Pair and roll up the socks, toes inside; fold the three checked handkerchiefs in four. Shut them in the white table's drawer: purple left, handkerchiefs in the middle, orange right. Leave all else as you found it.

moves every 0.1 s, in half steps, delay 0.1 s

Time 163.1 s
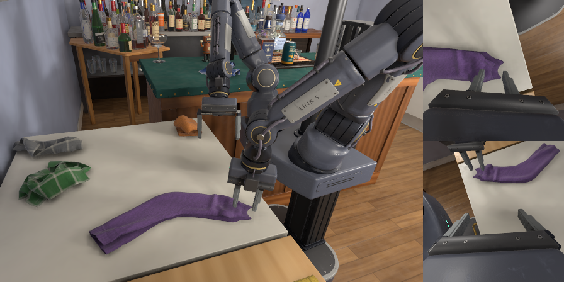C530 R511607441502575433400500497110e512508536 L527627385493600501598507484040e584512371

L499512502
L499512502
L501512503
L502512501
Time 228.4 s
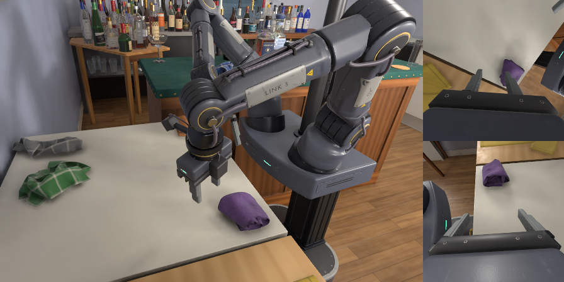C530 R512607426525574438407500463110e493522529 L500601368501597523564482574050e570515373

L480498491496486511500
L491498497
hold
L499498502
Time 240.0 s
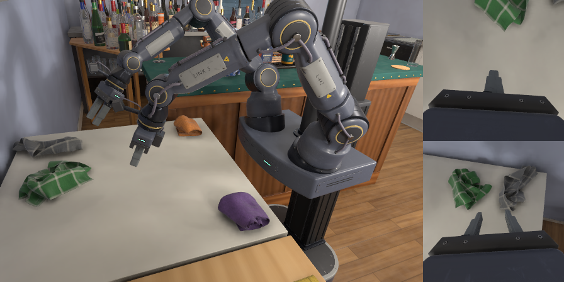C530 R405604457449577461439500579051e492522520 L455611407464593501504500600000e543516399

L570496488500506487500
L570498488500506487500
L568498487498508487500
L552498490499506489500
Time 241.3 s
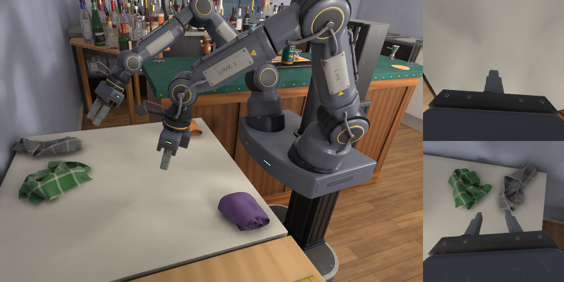C530 R405604457449577461439500579051e492522520 L470611404474596502510500599000e551511395

L427502516501496511515
L419502515500496513500
L417502514499494515506
L420504513501494515500
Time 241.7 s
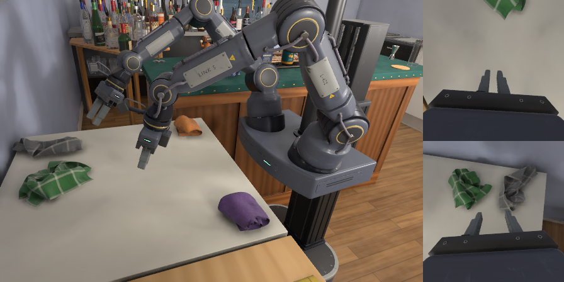C530 R405604457449577461439500579051e492522520 L455611407467594502507500600021e544516398

L420506513501494515507
L420508511501494515500
L418510511499494515507
L420512507499494516500
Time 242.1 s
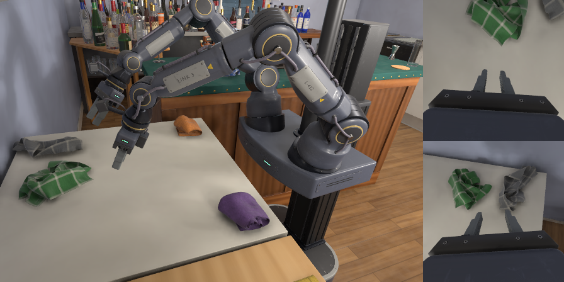C530 R405604457449577461439500579051e492521520 L435614410456590501502500600035e531526403

L422514506501494517506
L422516506501494517500
L425522504500494513500
L429534504499496508500
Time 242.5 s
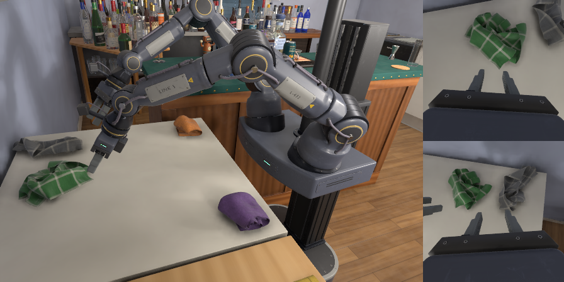C530 R405604457449577461439500579051e492521520 L420617411448585499498500600041e524535406

L441544499
L458542499
L473530497
L490514499
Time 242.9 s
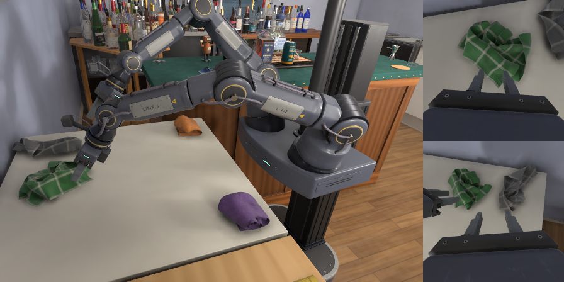C530 R405604457449577461439500579051e492521520 L407626411446584498497500600041e515554410

hold
hold
L502500501
L502504501
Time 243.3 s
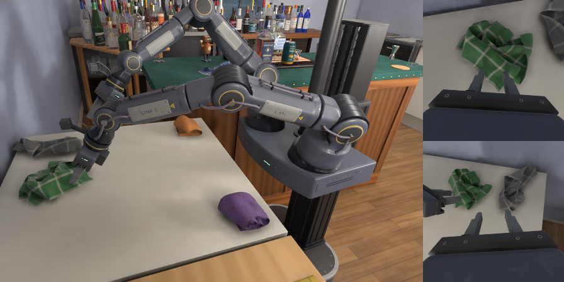C530 R405604457449577461439500579051e492521520 L407627411446584498497500600041e514555410

L503508499
L503510499
L503510499
L503508499
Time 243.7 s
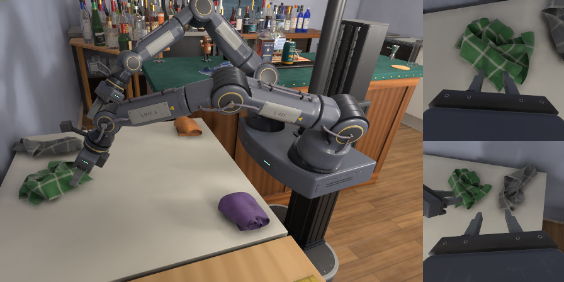C530 R405604457449577461439500579051e492521520 L407629411446584498497500600041e514556410

L503506499
L503504499
L504502499
hold
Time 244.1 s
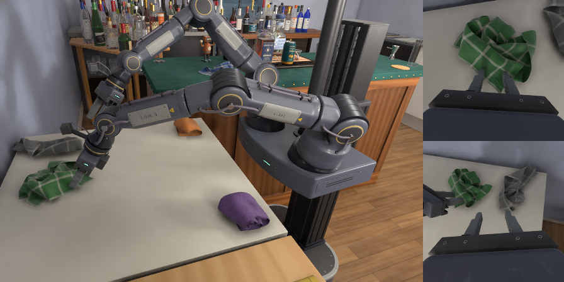C530 R405604457449577461439500579051e492521520 L407630411446584498497500600041e514557410

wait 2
L503502503500500500492
L503502505500500500490
L504502508500502500490
hold
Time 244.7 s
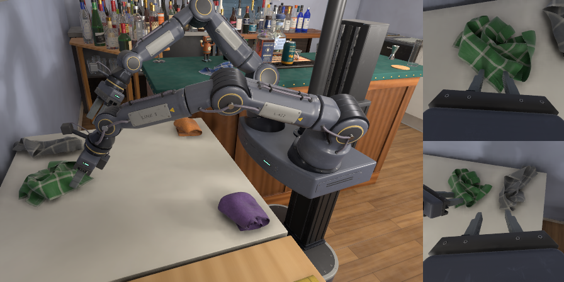C530 R405604457449577461439500579051e492521520 L407630411445584498497500600033e514557410

L503502505500500500490
L502502507500500500490
L504502508500500500496
L504502508501500498490
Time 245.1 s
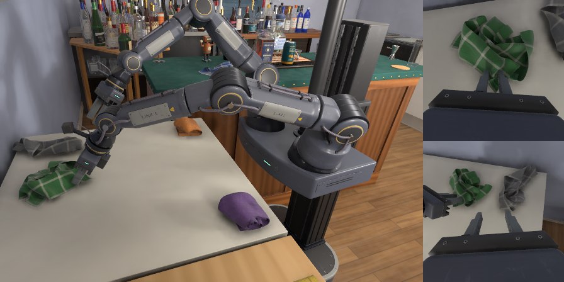C530 R405604457449577461439500579051e492521520 L407630412445584498497500600021e514557411

L504502506
L503502505500500500496
L504502508
L504502508
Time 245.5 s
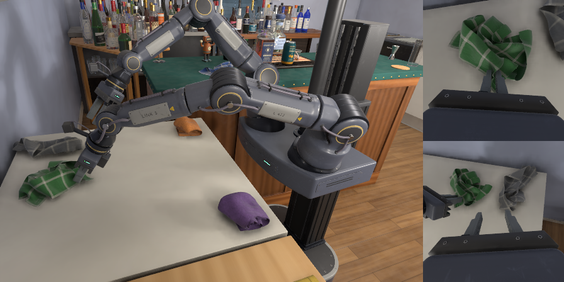C530 R405604457449577461439500579051e492521520 L407630414445584498497500600009e514557412

L502502507
L503502505
hold
L503502503
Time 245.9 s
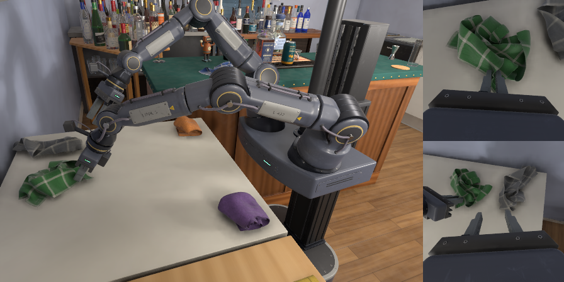C530 R405604457449577461439500579051e492521520 L407630415445584498497500600009e514557412

hold
hold
hold
L504494499
L506486500
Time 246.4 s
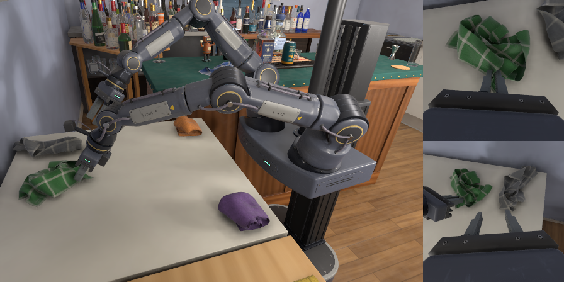C530 R405604457449577461439500579051e492521520 L407630415445584498497500600009e514557412

L511476499
L516470497
L518468496
L523468495
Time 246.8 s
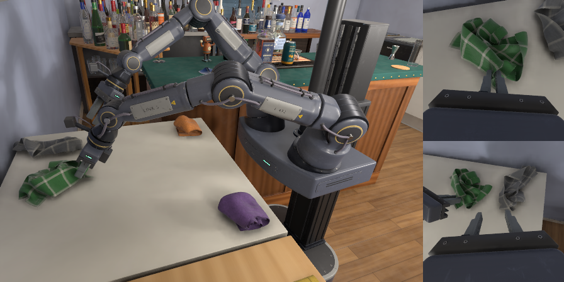C530 R405604457449577461439500579051e492521520 L408627415445584498497500600009e515552412

L529468495501502496500
L536466493501502492500
L545466492501502492500
L551468492501502492500
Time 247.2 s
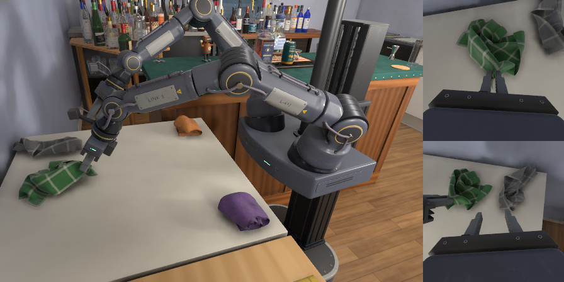C530 R405604457449577461439500579051e492521520 L415619413448586499498500600009e520541409

L554472491501502492500
L554474491501502492500
L556476489500502494500
L556480489500502494500
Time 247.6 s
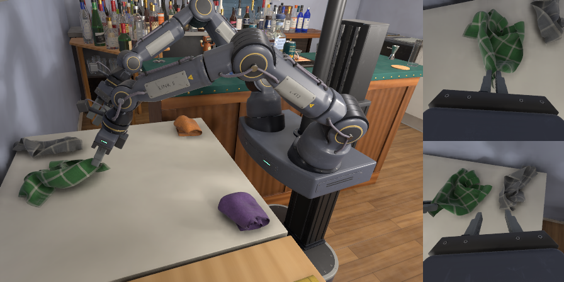C530 R405604457449577461439500579051e492521520 L426613412453588500499500600009e528530405

L545484492500502494500
L529488495
L516494497
hold
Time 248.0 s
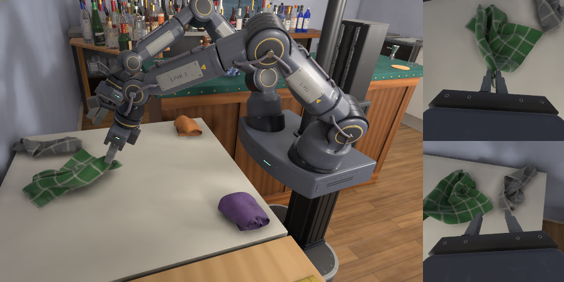C530 R405604457449577461439500579051e492521520 L434611410456590500500500600009e532525404

hold
L502498501
hold
hold
hold
L502498501
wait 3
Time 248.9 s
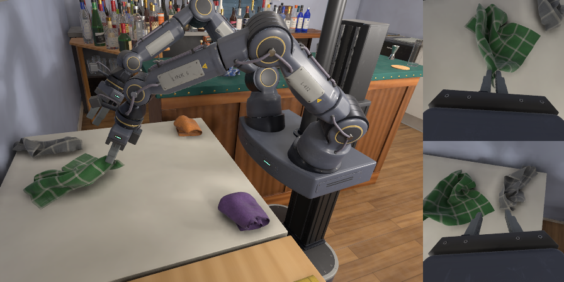C530 R405604457449577461439500579051e492521520 L434611410456590500500500600009e532525404

R501508492503496497497
R501520485506490494495e477528499
R498532480510486491500
R495536477512482489495
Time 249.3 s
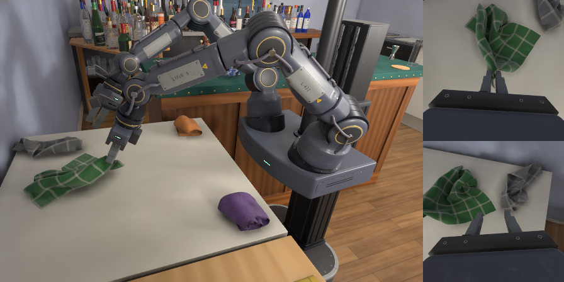C530 R405607455454580461435500576046e490524520 L434611410456590500500500600009e532525404

R497540472515480488500
R497542472515480488500
R497540472515482488500
R496542473515482488496
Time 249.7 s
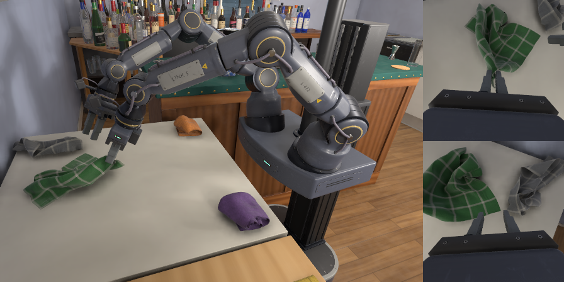C530 R404618449468588465424499565043e481537513 L434611410456590500500500600009e532525404

R496540473514482490500
R496538473512482489500
R499530478510484491500
R500520487506490494500
